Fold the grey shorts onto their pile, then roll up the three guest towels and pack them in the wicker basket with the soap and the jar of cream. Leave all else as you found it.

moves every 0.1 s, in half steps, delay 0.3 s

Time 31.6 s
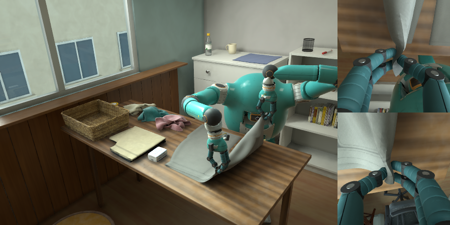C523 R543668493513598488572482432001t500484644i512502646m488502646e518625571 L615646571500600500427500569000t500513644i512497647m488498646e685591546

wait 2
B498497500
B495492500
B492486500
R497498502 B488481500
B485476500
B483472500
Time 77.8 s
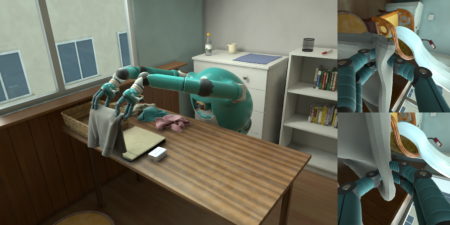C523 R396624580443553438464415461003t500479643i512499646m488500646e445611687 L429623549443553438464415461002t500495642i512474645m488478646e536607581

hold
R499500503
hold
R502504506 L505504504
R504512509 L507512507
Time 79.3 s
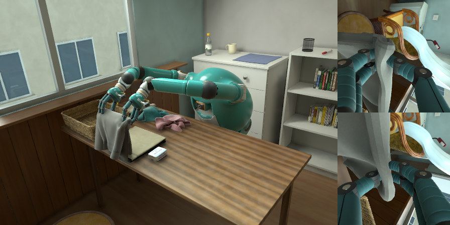C523 R403635588444555438463417459003t500479643i512499646m488500646e440613699 L436633558444555439463417459002t500495642i512474645m488478646e542608574

R520524527503500498500 L524524525503500498500
R522526526 L524526525503498498500
R520526527503500498500e495500525 L524526525
R519526526e496500519 L523526523503500498500
R516522521501502497500e496502519 L519522518
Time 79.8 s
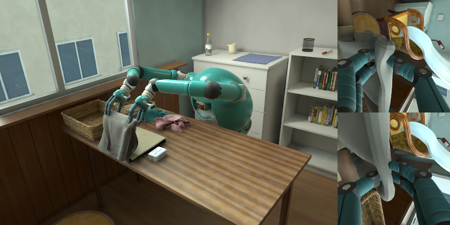C523 R409641595445558440461418457003t500479643i512499646m488500646e438615705 L442639565445558440461418457002t500495642i512474645m488478646e545608572

R511520517 L514518515
R505510511502500499500 L508510509501500497500
hold
hold
R498500501
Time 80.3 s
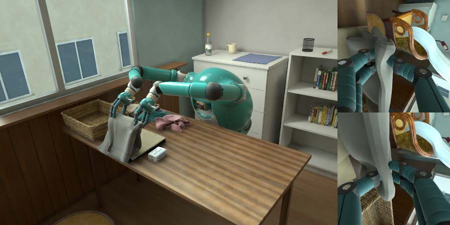C523 R414647600445559441460419457003t500479643i512499646m488499646e437615709 L447645570445559441460420456002t500495642i512474645m488478646e546609570

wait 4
R504506507 L506506506
R510512512502500499500 L512514511500498500500
R516520521 L518522517
R518524524502500499500 L521526522502500499500
R522528526503500498500 L523528523
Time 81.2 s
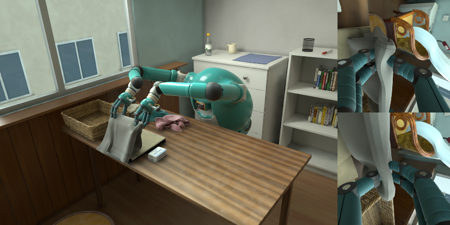C523 R415648601446560441460420456003t500479643i512499646m488499646e437616710 L448646570446560441459420456002t500495642i512474645m488478646e546609570

R522528526 L523528523502500499500
R522528526502502499500 L525530524502500496500
R522530526503502498500 L525530524
R522530526 L524528525
R522528526e500498514 L524528525503498498500
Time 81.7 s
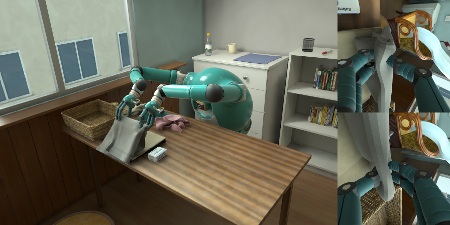C523 R420655607447561442459421455003t500479643i512499646m488499646e436618715 L453653576446561442459421455002t500495642i512474645m488478646e547612568

R522528526503500498500e498502516 L524528525
R522528526e498504516 L524528525
R522530526503500498500 L524528525501500497500
R523528528 L524530525502500496500e497506499
R522526526502500499500 L524528525503500498500e495502503
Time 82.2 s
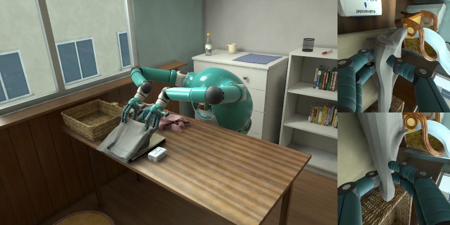C523 R426662614447563443457423453003t500479643i512499646m488499646e436619718 L459661583448563443458422453002t500495642i512474645m488478646e547614568

R522528526503500498500 L525528527
R522530526 L525528527502500496500
R523526528502500499500 L525528527
R523526528503500498500 L525528527
R522526526 L524526525502500499500
